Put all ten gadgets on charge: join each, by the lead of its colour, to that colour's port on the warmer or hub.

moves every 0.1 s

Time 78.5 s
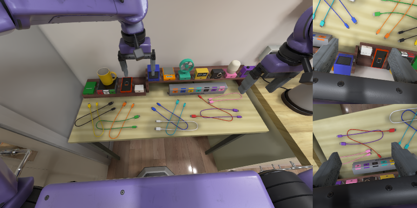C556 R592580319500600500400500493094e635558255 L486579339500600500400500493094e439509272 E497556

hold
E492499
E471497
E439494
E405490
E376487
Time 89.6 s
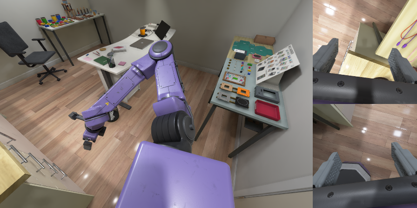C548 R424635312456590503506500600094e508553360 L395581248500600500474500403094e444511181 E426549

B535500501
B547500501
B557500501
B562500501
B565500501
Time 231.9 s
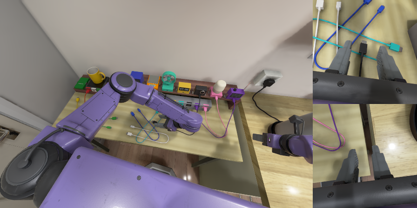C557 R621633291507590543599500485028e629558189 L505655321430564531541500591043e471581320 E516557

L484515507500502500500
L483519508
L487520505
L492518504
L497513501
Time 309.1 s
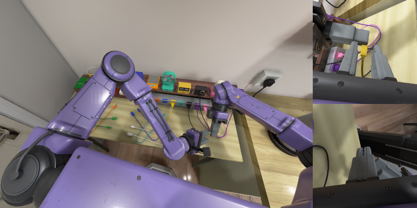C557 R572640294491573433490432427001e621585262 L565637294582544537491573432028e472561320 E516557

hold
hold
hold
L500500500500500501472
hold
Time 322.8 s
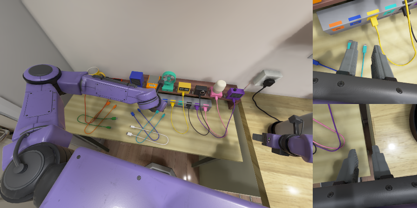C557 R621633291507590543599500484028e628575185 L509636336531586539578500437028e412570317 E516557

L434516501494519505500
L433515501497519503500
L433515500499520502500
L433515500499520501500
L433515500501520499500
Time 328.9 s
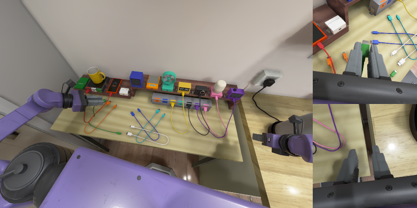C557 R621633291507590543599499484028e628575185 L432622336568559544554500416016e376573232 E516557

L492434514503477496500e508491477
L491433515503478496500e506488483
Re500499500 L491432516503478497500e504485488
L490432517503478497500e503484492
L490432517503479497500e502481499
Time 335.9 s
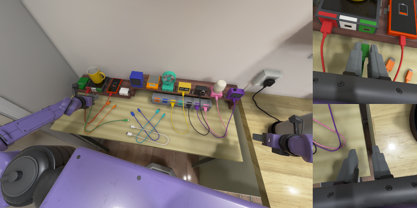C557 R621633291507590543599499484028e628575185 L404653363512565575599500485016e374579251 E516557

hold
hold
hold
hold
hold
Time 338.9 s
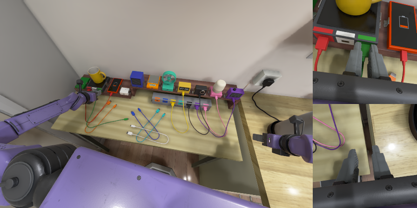C556 R621633292507590544599500484028e628575187 L405654374511561578599500485016e375581263 E516557

R500502506 L502500514
L501500510501501500500
L500499504497501500500
L500499501496501500500
L500499501
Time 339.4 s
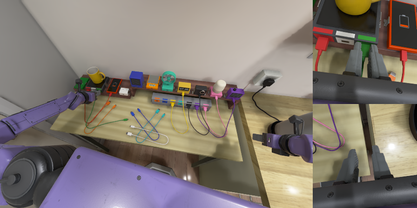C557 R621633291507590543599499484028e628575185 L405653372511564576599500485016e374579260 E516557

R500500502500499501500 L500500501499501500512
L500500501
hold
L499500499500500500500
R500500501 L499496497
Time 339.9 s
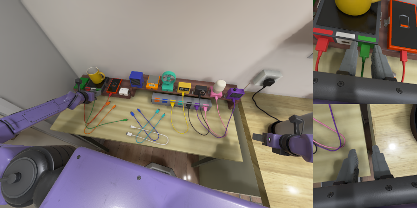C557 R621633291506590543599500485028e628575185 L404653372512564575599500484028e374578260 E516557

L499488492
R500500500 L499481482500501500500
L498477469499504500500
R500500499 L505480460495507501500
R500500498 L519488458490511503500
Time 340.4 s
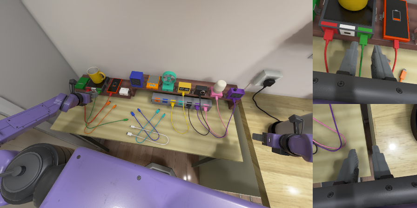C557 R621633291506590543599500485028e628575185 L405646362515566573598500480028e373575250 E516557

R501500498 L536497461486515504500
L548504465484518505500
L553506469486520505500
Re500500500 L554505471490522504500e500490515
L551504473494524502500
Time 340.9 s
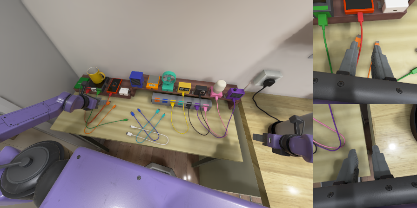C557 R621633291506590543599500485028e628575184 L423647348526579555590501456028e373569250 E516557

L546504473497525500500
L540504475500526499500
L535504476502526498500
L530504477503525497500
L526504477504525496500
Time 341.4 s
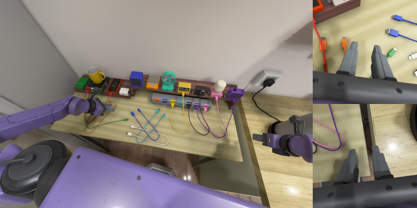C557 R621633291506590543599500485028e628575184 L439649339545578543568500427028e373567253 E516557

L522505477504525495500
L520505477504525494500
L518506478503525494500
L517507479503525494500
L515508481502523494500
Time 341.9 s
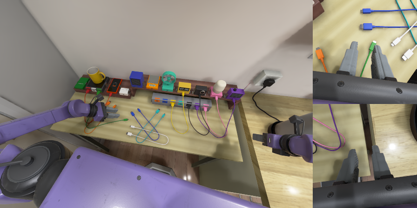C557 R621633291506590543599500485028e628575185 L447651330563573527540500408028e373569253 E516557

L512509485502521495500
L508509489501517496520
L504509494501512498500
L502508497500508499500
L501505499
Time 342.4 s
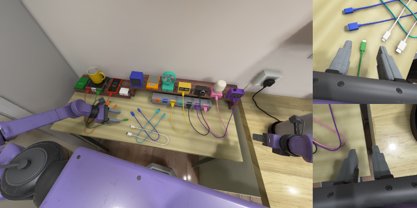C557 R621633291506590543599500485028e628575184 L450655326570569515521500402048e373572257 E516557

hold
L500501500
hold
hold
L504504501500501501489
L509508502500502501500
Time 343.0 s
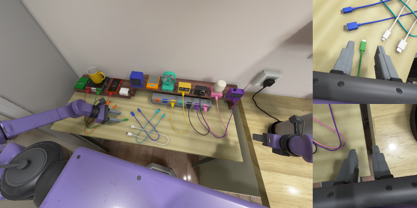C557 R621633291506590543599500485028e628575185 L450656326570570514519500402037e373572259 E516557

L513514503500503500500
L514517503500503500500
L510519503
L506517501
L502514501
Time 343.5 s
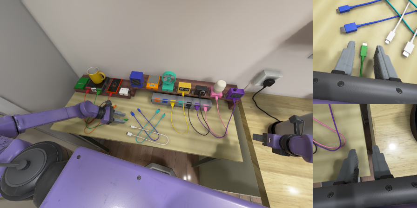C557 R621633291506590543599500485028e628575184 L454663327571570511516500401037e375573267 E516557

L501511500
L500507500
hold
hold
hold
L500501500500501500463
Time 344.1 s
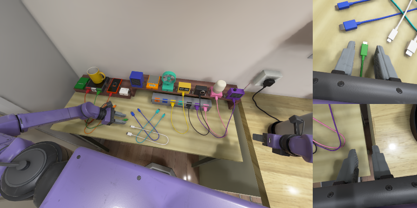C557 R621633291506590543599500485028e628575185 L454665327571570512516500401037e375574270 E516557

hold
hold
hold
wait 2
L497493501500498500500
L493485503500496500500
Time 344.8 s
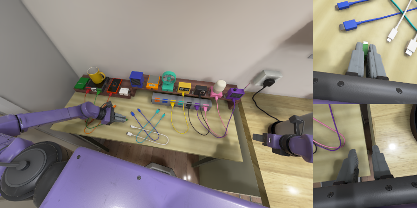C557 R621633291506590543599500485028e628575184 L454664327571570512516500401011e375574269 E516557

L483474507500492500500
L473467510500488500500e493491462
L463461514500483500500
L455459517500480500500
L450460519500478500500
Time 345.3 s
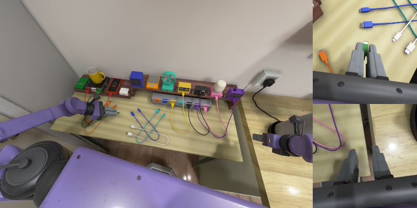C557 R621633291506590543599500485028e628575185 L441650332567570526536500407011e373571254 E516557

L445464520500477500500
L441472520500477500500e504494464
L437480520500477500500e504495471
L435488519500477500500e503498477
L433494519500477500500e503500482
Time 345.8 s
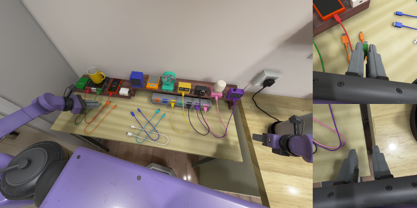C557 R621634291506590543599500485028e628575185 L416640340555570545564500423011e374569240 E516557

L432499519500477500500e502501489
L432502520500477500500e501501496
L434507524501476500500e499502504
L437510528501476500500
L439515531500476501500
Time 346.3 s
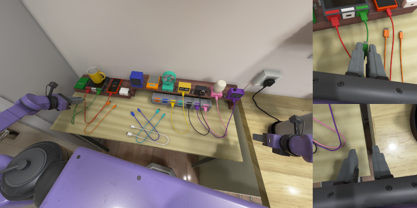C557 R621633291506590543599500485028e628575185 L389642349538569561585499448011e374570238 E516557

L440517533500476501500
L441518535500476501500
L445519536500477501500
L456519535500480501500e498502539
L469520532500484501500
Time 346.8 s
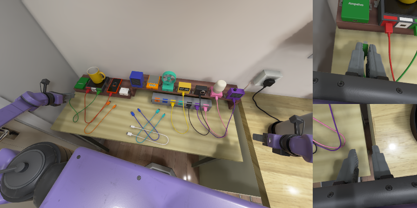C557 R621633291506590543599500485028e628575184 L367649363517570569597499476011e373572250 E516557

L484519525500489501500
L494516518
L499511511500497501500
L501506506
L501503503500499500500
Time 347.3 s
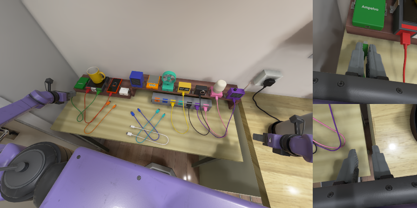C557 R621633291506590543599500485028e628575184 L365654369511570571599500484011e373573260 E516557

hold
hold
hold
L501500505
L502500510
L503500514
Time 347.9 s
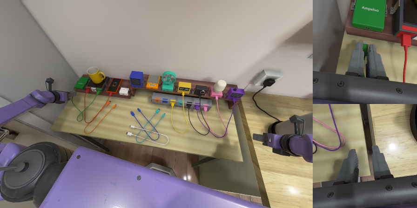C557 R621633291506590543599500485028e628575185 L365654371511570571599500484011e374573261 E516557

L503500516
L502500515
L501500512
L501500509
L501500507
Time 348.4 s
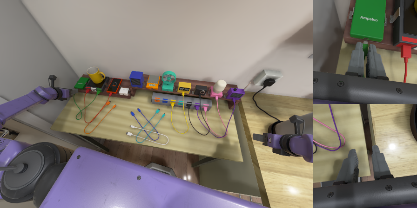C557 R621633291506590543599500485028e628575184 L366655376511570571599500484011e374573266 E516557

L501500507501500500500
L502500507
L502500509502500500500
L502500512
L502500515
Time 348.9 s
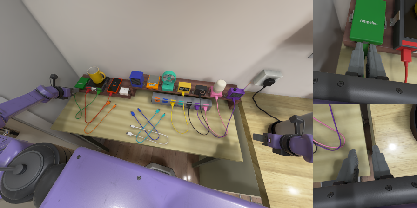C556 R621633291506590543599500485028e628575185 L366655379511569571599500484011e375574270 E516557

L503499517
L503500517504500500500
L502500515506500499500
L502500514507500500500
hold
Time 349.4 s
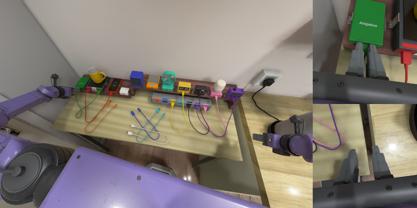C556 R621633292506590544599501485028e627575187 L366655381512568573599499484011e375574273 E516557

R499501504 L502500515
hold
R499501505
L502500514503499500500
hold
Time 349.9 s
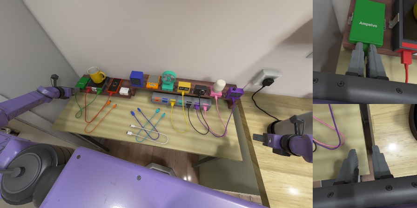C556 R621633292506590544599501485028e627576187 L366655381512567573599500484011e375574273 E516557

hold
hold
L502500508499500501500
L501499502497500501500
L500499501496500501500
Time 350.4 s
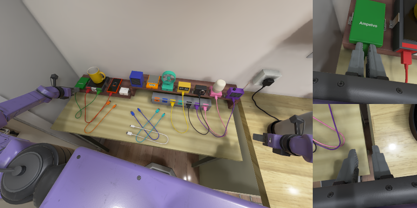C556 R621633291506590544599500485028e628575186 L366655380511569572599500485011e375574271 E516557

L501500501498500500517
R499500502 L500500500
hold
hold
L499499498
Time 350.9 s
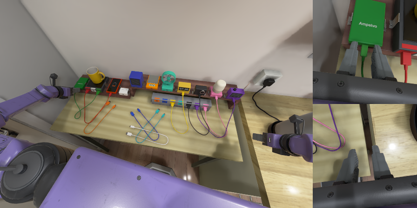C557 R621633291506590543599500485028e628575185 L366655379511570571599500485028e375574269 E516557

R500500500 L499492495498500500500
L499485490496499501500
L498480482491496501500
R501500499 L498480474488493502500
L505484469485488502500
